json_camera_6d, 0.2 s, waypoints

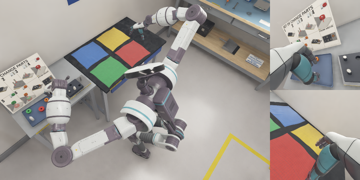R 18 -541 1770, -7 54 84, -87 -44 21, 119, tips 21 -14 152, 30 130 154, 6 130 155. L -614 44 1371, -6 55 83, 96 27 -10, 34, tips 21 -31 153, 30 -85 154, 6 -86 154. Base. Camera 2158, 7 -54 -84
{"right": {"position": [0.018, -0.541, 1.770], "rotation": [-0.484, 0.720, -0.497, -0.872, -0.441, 0.211], "gripper": 0.119, "thumb": [0.021, -0.014, 0.152], "index": [0.030, 0.130, 0.154], "middle": [0.006, 0.130, 0.155]}, "left": {"position": [-0.614, 0.044, 1.371], "rotation": [0.278, -0.792, 0.543, 0.959, 0.265, -0.104], "gripper": 0.034, "thumb": [0.021, -0.031, 0.153], "index": [0.030, -0.085, 0.154], "middle": [0.006, -0.086, 0.154]}, "base": [0.000, 0.000, 0.000]}

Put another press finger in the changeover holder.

{"right": {"position": [0.018, -0.541, 1.769], "rotation": [-0.484, 0.721, -0.496, -0.872, -0.441, 0.212], "gripper": 0.119, "thumb": [0.021, -0.014, 0.152], "index": [0.030, 0.130, 0.154], "middle": [0.006, 0.130, 0.155]}, "left": {"position": [-0.641, 0.084, 1.379], "rotation": [0.279, -0.799, 0.532, 0.958, 0.270, -0.097], "gripper": 0.034, "thumb": [0.021, -0.031, 0.153], "index": [0.030, -0.085, 0.155], "middle": [0.006, -0.086, 0.154]}, "base": [0.000, 0.000, 0.000]}
